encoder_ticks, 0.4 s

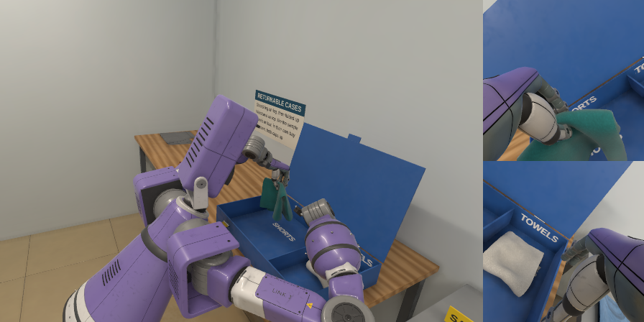R joints 125 66 -72 130 66 -86 63, 491 -206 188, 7 0 -100, 100 0 7, 88, tips 15 -4 125, 24 99 126, 6 100 126, -10 40 66. L joints 130 50 -68 120 64 -94 64, 536 151 253, 15 1 -99, -99 1 -15, 7, tips 12 -37 125, 21 -58 126, 4 -59 126, -13 -52 122. Torso joints 319. Base. Camera -162 -718 789, 47 80 -37, 87 -48 6
3468,2794,1234,3532,2805,1067,2766,88,15,-4,125,24,99,126,6,100,126,-10,40,66,3522,2615,1277,3411,2778,980,2772,7,12,-37,125,21,-58,126,4,-59,126,-13,-52,122,319,0,0,2048

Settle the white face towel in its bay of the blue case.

3436,2676,1205,3528,2695,1039,2863,83,15,-3,124,24,94,125,6,94,126,-10,40,66,3522,2615,1277,3411,2777,980,2772,0,15,-46,122,21,-52,124,4,-55,124,-13,-51,121,319,0,0,2048
